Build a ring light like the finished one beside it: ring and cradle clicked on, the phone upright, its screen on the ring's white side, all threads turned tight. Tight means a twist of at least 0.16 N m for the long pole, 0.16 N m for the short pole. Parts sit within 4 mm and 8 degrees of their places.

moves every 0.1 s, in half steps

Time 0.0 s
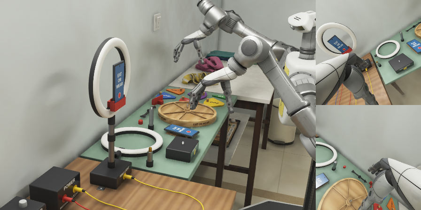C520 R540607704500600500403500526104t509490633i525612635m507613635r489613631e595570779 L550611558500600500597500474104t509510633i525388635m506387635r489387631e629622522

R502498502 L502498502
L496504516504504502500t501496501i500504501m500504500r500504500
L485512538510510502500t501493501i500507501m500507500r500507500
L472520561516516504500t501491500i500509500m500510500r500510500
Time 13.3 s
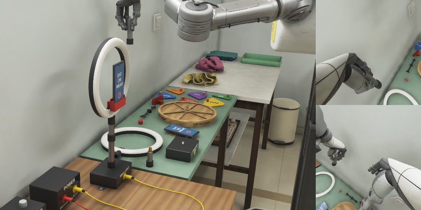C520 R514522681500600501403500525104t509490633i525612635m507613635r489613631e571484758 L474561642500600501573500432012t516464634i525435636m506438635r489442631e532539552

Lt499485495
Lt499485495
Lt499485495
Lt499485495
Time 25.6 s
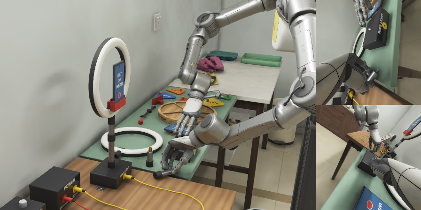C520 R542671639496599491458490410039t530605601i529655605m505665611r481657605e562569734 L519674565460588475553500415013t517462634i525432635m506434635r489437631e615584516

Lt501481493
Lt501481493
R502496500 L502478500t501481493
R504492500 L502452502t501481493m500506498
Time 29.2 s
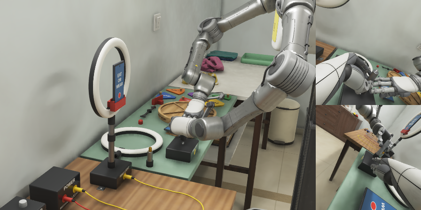C520 R544671638494599490453488413039t530605601i529655605m505665611r481657605e567576737 L531647604520543588598500478013t516462634i525432635m506435635r489438631e594569512

Lt497481493
Lt497481493
Lt497481493
R502498502 L502498500t496482493
Lt496482493
R504496502 Lt496482493
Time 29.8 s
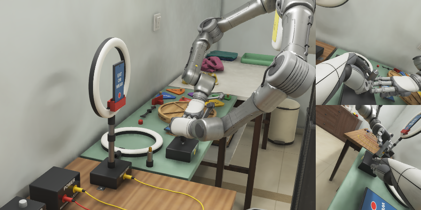C520 R544671638494599490453488413039t530605601i529655605m505665611r481657605e567576737 L531648604520544588598500478013t516462634i525432635m506435635r489438631e594569512

L502498502t496482494
R504496502 Lt496482494
R504498502 Lt496482494
Lt496482493
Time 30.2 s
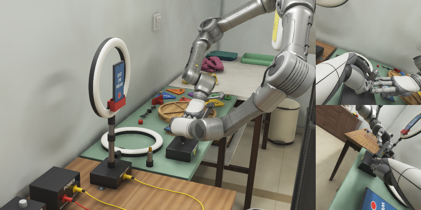C520 R545671638494599490453488413039t530605601i529655605m505665611r481657605e568576738 L531648604520544588598500478013t516463634i525432635m506435635r489438631e594569512

R504502502 Lt496482493
R504514502 Lt496482493
R504524502 Lt495482494
R504526504 Lt495482494m501506498
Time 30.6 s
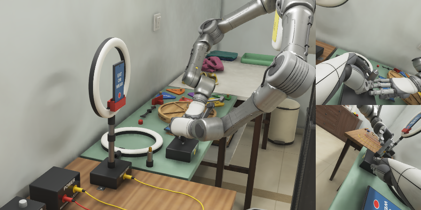C520 R545674639494599490453488413040t530605601i529655605m505666610r481657605e568578737 L531648604520544588598500478013t516463634i525432635m506435635r489438631e594569512

R504524504 Lt495482494
R502522504m500499501 Lt495482493
Ri500497503 Lt495481493
Lt495481493
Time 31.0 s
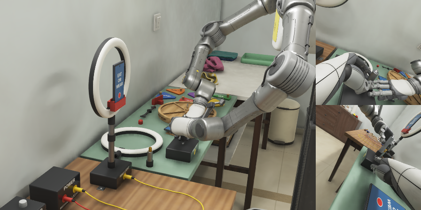C520 R545677639493599487453485413042t530605601i529656603m505669606r481658603e570581737 L531648605520544588598500478013t516463634i525432635m507435635r489438631e594569512

R502508502i500497502m500495506 Lt495482493
Ri500498501m500494507 Lt495482493
Rm499494507 Lt495482493
R504506502506502496500r500498502 Lt495482493
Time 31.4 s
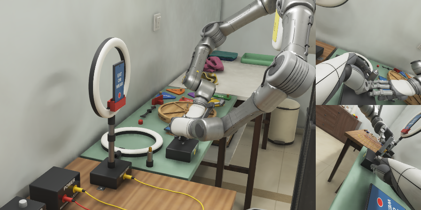C520 R545677639492599486453484413042t530605601i529656603m505669606r481658604e571581737 L531648604520544588598500478013t516463634i525433635m507435635r489438631e594569512

Rm499493508 Lt495482493
Rr500497503 Lt495482493
Ri500498502m499492509 Lt495482493
R504508504r500497503 L502498502498500500500t495482494
R504510504m499492509r500497503 L502498502496500500500t495482494
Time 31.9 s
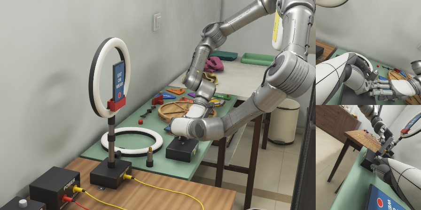C520 R545677638492599486453484413041t530605601i529655603m505668607r481657604e571582738 L531648604520544588598500478013t516463634i525433635m507435635r489438631e594569512

Ri499497504m499491510 L502498502494500502500t495482494m499506497
Rr500497504 L502498502494500502500t495482493
Ri500498503m498490511r500496504 L502498502494500502500t495481493
Ri500498503 L502500502494500502500t495481493
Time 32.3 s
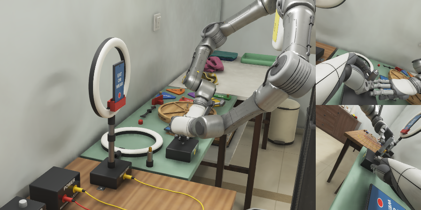C520 R545677638492599486453484413041t530605601i529655604m505668607r481657605e572582738 L531648604519548586598500478013t516463634i525433635m507435635r489438631e595569511

Rm498490512r500497504 L502502502t495482494
Rm499489512 L502502502t495482494
Rr501496505 L502504500t494482494
Rm498490511r500497504 L500506500t494481493
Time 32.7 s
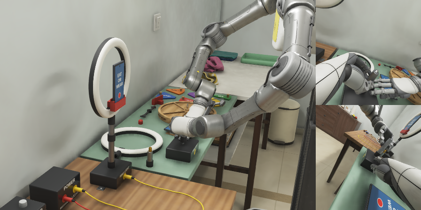C520 R545677638491599485453483413040t530605601i529655605m505667608r481656606e572582738 L531649604519549585598500478013t516463634i525433635m507435635r489438631e596570512

Rm498489512 L500506502t494481493
Rm498488512r500498502 L502508502t494481493m500505498
Rm498489511r501494505 L504510502t494482493
Ri500499502m499489512r501495505 L502498500t494482493
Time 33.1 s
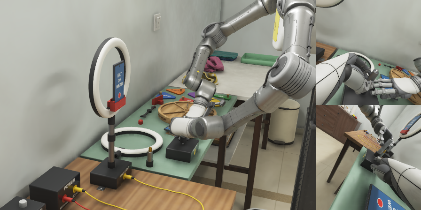C520 R545677638491599486453483413040t530605601i529655605m505667608r481656606e572582738 L531649605519549585598501478013t516463634i525433635m507435635r489438631e595570512

Rm499487513r501498502 Lt494482494
Ri500499501 Lt494482494
Ri499496504 Lt494482494
Ri500499501m498486513r500498502 Lt494482493
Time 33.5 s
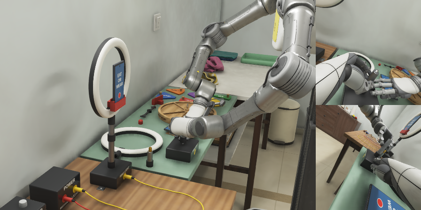C520 R545677638491598485453483413039t530605601i529654606m505667609r481656606e572582738 L531649604519549585598500478013t516463634i525433635m507435635r489438631e596570512

Ri500500499 Lt494482493
L502498502t494482493
Ri500501498m499487513r500499501 L502496502t494482494
Ri500501498m499486514 L504494502t494482494
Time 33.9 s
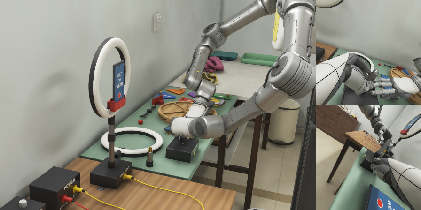C520 R545677638491598485453483413039t530605601i529654606m505666609r481656606e572582738 L531649604519549585598500478013t516463634i525433635m507435635r489438631e596570512

Ri500501498 L504496502502500502500t494482494
R504512506i500501498 L504498504504500502500t494482493
Ri500501497r500499501 L502498504504500500500t494482493
Ri500501497 L502496504504500500500t494482493
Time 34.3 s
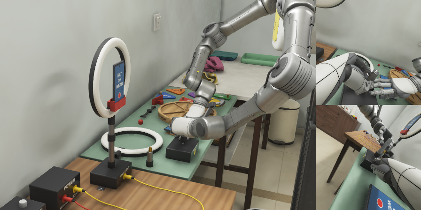C520 R545677638491599485453483413039t530605601i529654606m505666609r481656606e572582738 L531649605519547586598501478013t516463634i525433635m507435635r489438631e596571512

Ri500501496 L502498502t494482494
Ri501502495 L502502500t494482494
Ri500500497m498485515 L502504500t494482494
Ri500500499 L502506502t494481493
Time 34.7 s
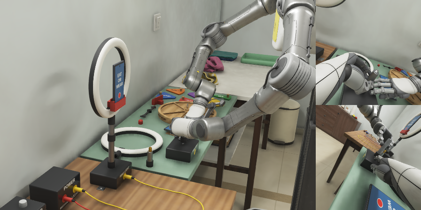C520 R545677638491599485453483413040t530605601i529655602m505667609r481656605e572582738 L532649605519547586598502478013t516463634i525433635m507435635r489438631e596571512

Ri500498503m498484516 L502506502t494481493
L502508500t494482493
Ri500498503 L502498500t494482494
Ri500500501 Lt494482494
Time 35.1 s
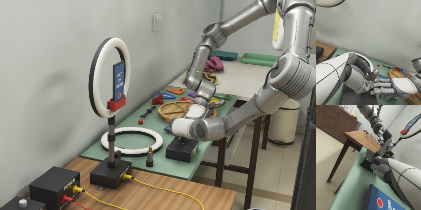C520 R545677638491599485453483413040t530605601i529654605m505667609r481656605e572582738 L532649605519547586598502478013t516463634i525433635m507435635r489438631e596571512

Lt494482494
Ri500500501 Lt494482493
Rr501499502 Lt494482493
Ri500501500 Lt494482493
Rr500500501 Lt494482494
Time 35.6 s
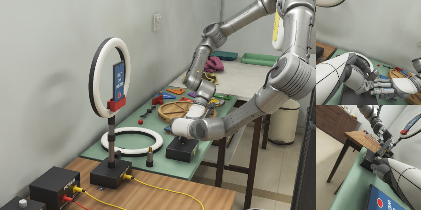C520 R545677638491599485453483413040t530605601i529655605m505667609r481656606e572582738 L532649605519547586598501478013t516463634i525433635m507435635r489438631e596571512

Ri500501499 L502496500t494482494
Ri500499500r500501500 L502494500t494482494
L500496500t494482493
Ri499496504m498483515r500499501 L500498500498500500500t494482493
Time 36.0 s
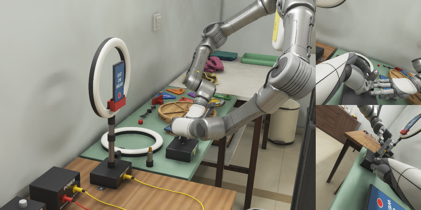C520 R545677638491598485453483413040t530605601i529654606m505667609r481657606e572582738 L532649605519547586598501478013t516463634i525433635m507435635r489438631e596571512

Ri500501498r500500499 L500496498t494482493
Rm498483515r500499500 Lt494482494
Ri500502496r500501498 Lt494482494
Ri500502496m498483515 L502500502t494482494
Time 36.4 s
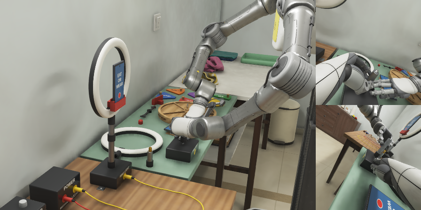C520 R544677638491598485453482413039t530605601i529654607m505665610r481655608e572582738 L531649604519548586598501478013t516463634i525433635m507435635r489438631e596570512

Ri500502496r500502497 L502504502t494482493
Ri500502496 L502506502t494482493
R504512506i500502495m499482516r500502497 L502506502t494482493
Ri500502494r500502496 L502508502t494482494
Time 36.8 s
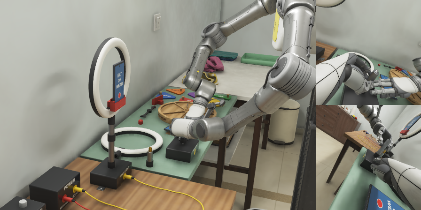C520 R544677638491598485453483413040t530605601i529655605m505665610r481655607e572582738 L531650604519548586598501478013t516463634i525433635m507435635r489438631e596571512

Ri500501496r500502496 L502508500t494482494
Ri500499501r499502495 L502506500t494482494i499512496
R506512506i500501501m498482517r499503494 L502504500498500500500t494483494
Ri500500502r499503494 L502498500500500500500t494483494
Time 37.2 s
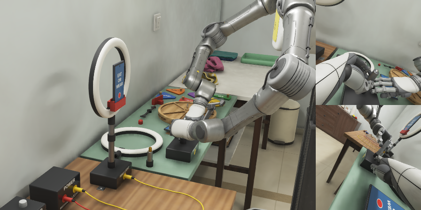C520 R545677638491599485453483413040t530605601i529656603m505666609r481657604e572582738 L531651604519548586598501478013t516462634i526432635m507434635r489438631e595571513

Ri500499502m498482517r500500501 L502498500500500500500t494483494
Rr500498504 Lt494483494
Lt494483494
Rm498481517 Lt494483494
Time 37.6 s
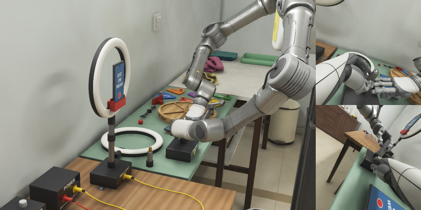C520 R545677638491599485453483413040t530605601i529655604m505666609r481657605e572582738 L531651604519548586598501478013t516462634i526432635m507435635r489438631e595571512

Lt494483494
Rm498481518 Lt496489497i499508498m500504499
L502498500498500500500t499497500i500502500m500501500
Lt500501500i500499500m500499500
Lr500499500
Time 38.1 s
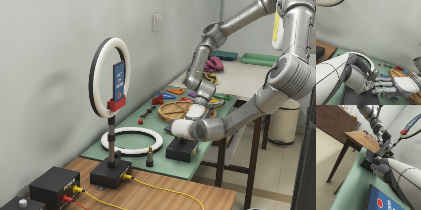C520 R545677638491599485453483413040t530605601i529655604m505666610r481656605e572582738 L531651604519548586598501478016t516464634i526431636m507433635r489438631e596571512

Rm498481517 Lt500501499i500500499m500499499r500498500
Li500499500r500498500
Lt499503500i500497500m500496500r500496500
Rm498481517 Lt499508500i499492500m500493500r500490500
Lt499509501i499493500m500493501r500488500
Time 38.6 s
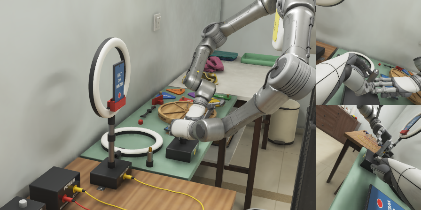C520 R545677638491598485453483413040t530605601i529655604m505666610r481656605e572582738 L531651604519548586598501478027t515469634i526425635m507427635r489430631e596571512

Li499497500
Li500501500
Li500502500
Rm498480517 Lt500501500
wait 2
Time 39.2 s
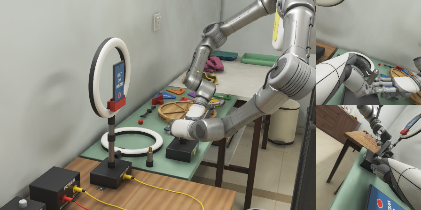C520 R545677638491598485453483413039t530605601i529655604m504666610r481656605e572582738 L531651604519548586598501478033t514474634i525425635m507425636r489423631e596571512

L502498502496500502500
L504498504490500502500
L504496506482500504500
L502494506476500505500
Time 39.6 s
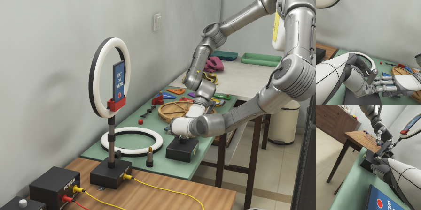C520 R545677638491598485453483413039t530605601i529655604m504666610r481656605e572582738 L531651604518556581598501478033t514474634i525425635m507425636r489423631e598572512

L502494506470500507500
Rm499481517 L504494508466500507500
L504494508464500507500
L502494508464500509500
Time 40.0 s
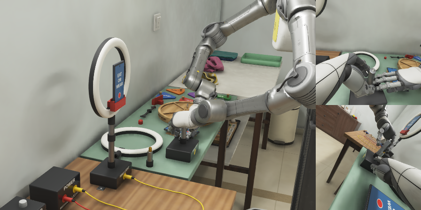C520 R545677638491599485453483413039t530605601i529655604m505666610r481656605e572582738 L532650605515575565597500478033t514474634i525425635m507425636r489423631e608577513

L502494508464500509500
L502494508464500509500
L502494510466500507500
L504496510466500507500
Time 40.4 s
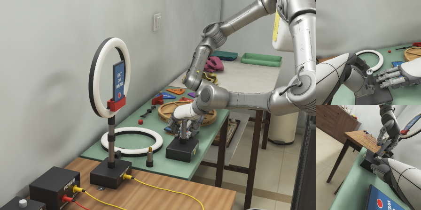C520 R545677638491599485453483413039t530605601i529655604m505666610r481656605e572582738 L532650605510589544598500478033t514474634i525425635m507425636r489423631e612584516

Rm499481518 L504496510464500507500
L502496510464500509500
L502498510464500507500
L502498508466500507500
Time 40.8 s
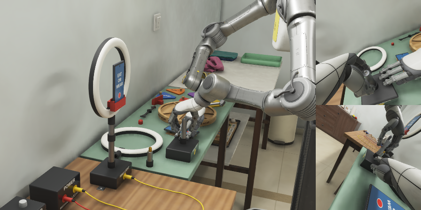C520 R545677638491598485453483413040t530605601i529655604m505666610r481656605e572582738 L532650606504598519598500478033t514474634i525425635m507425636r489423631e610590521

Rm498481517 L504498508468500507500
L504498508472502505500
L504498508478502503500
Rm498481517 L502498506486500504500
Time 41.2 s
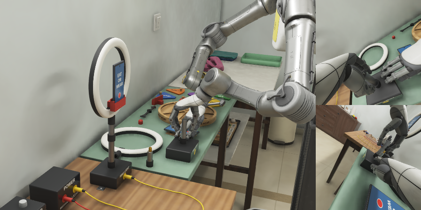C520 R545677638491598485453483413040t530605601i529655604m505666610r481656605e572582738 L532650607501600501597500478033t514474634i525425635m507425636r489423631e606594526

hold
Rm498480517 L500498502498500500500
Lt500498500m499502500r500501500
Lt501495500i500504500m499505500r500504500
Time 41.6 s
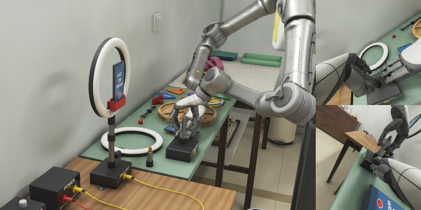C520 R545677638491598485453483413039t530605601i529655604m504666610r481656605e572582738 L532650607500600500598500478032t515473634i525425635m506426636r489424631e605595527

L502500500t501494500i500505500m500506500r500505500
Rm499481517 Lt501495500i500505500m500506500r500505500
Lt501495500i500505500m500506500r500505500
Lt501496500i500505500m500506500r500505500
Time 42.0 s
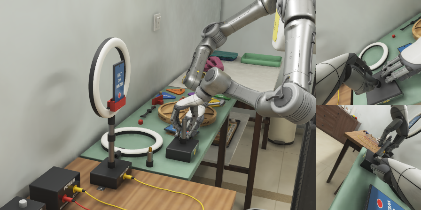C520 R545677638491598485453483413039t530605601i529655604m505666610r481656605e572582738 L532650607500600500598500478017t516466634i525432635m506434636r489431631e605595527

Lt501496500i500505500m500506500r500505500
Lt501496500i500505500m500501499r500505500
Lt500497499i499502499m500502498r500506500
Lt501489497i499505498m500504498r500506500
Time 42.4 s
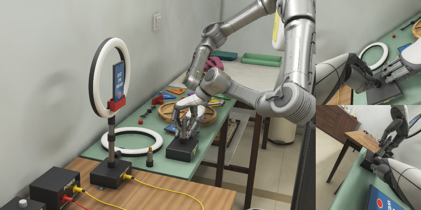C520 R544677638491598485453483413039t530605601i529655604m505666610r481656605e572582738 L532650607500600500598500478014t516464635i525434636m506435635r489438631e605595527

Lt501484495i498508497m500506498
Lt501486495
Rm499481518 Lt501486495i499509497m500506498r500501500
Lt501486495
Lt501486496
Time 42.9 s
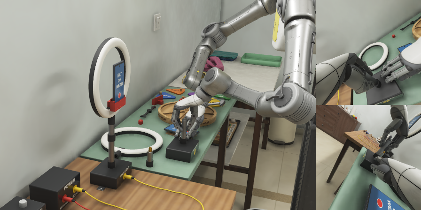C520 R545677638491598485453483413040t530605601i529655604m505666610r481656605e572582738 L532650607500600500598500478012t516463634i525434635m507436636r489441631e605595527

Rm498481517 Lt501486496
Lt501486496
Lt501486496
Rm498480517 L502498502500510500500t501486496
L502498502500526500500t501486495e477464473
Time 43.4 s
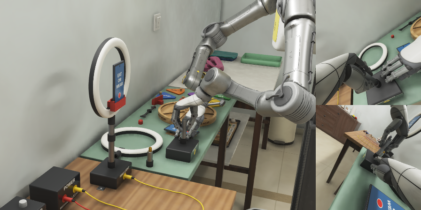C520 R545677638491598485453483413039t530605601i529655604m505666610r481656605e572582738 L532650607500600500596500473012t516463634i525434635m507436636r489441631e605595526

L500498502500556500500t501486495
L500500502500588500500t501486495
L500500502500604498500t501485495
Rm499481517 L502498502500608498500t501483494i498509497m500506497
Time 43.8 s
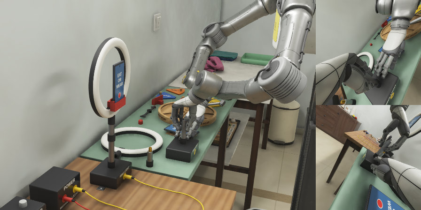C520 R545677638491598485453483413039t530605601i529655604m504665610r481656605e572582738 L532650607500600498563499422012t516463634i525435635m507436636r489441631e590575516

R504512508 L500498502502598498500t501480493i498511496m500507497
L500498500502586498500t502479492
L500498500502576498500t502479493e379390539
L500498500500568498500t501479493e389408553
